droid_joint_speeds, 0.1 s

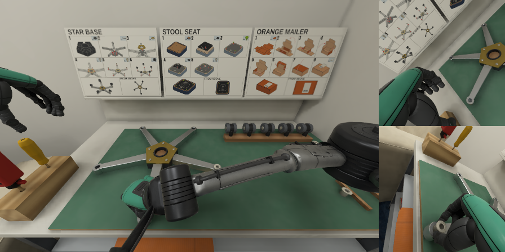R joints 101 23 -95 127 53 -59 55, 347 126 57, 2 6 -100, 51 86 6, 6, tips 15 31 124, 16 60 126, 6 45 63, -10 43 56, -22 42 51. L joints 134 88 -88 112 96 -86 15, 461 364 283, -1 0 -100, -98 20 1, 62, tips 15 -8 124, 21 -85 126, 4 -85 125, -12 -86 122, -27 -88 109. Torso joints 171. Base. Head 0 20. Camera 192 0 434, 84 0 -54, 0 -100 0

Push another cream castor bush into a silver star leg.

[0.00, 0.00, 0.00, 0.00, 0.00, 0.00, 0.00, 0.89, 0.000, -0.013, -0.002, 0.000, 0.000, 0.000, 0.000, 0.000, 0.000, 0.000, 0.000, 0.000, 0.000, 0.000, 0.000, 0.00, 0.00, 0.00, 0.00, 0.00, 0.00, 0.00, 0.36, 0.000, 0.000, 0.000, 0.000, 0.000, 0.000, 0.000, 0.000, 0.000, 0.000, 0.000, 0.000, 0.000, 0.000, 0.000, 0.000, 0.000, 0.000, 0.00, 0.00, 0.00]
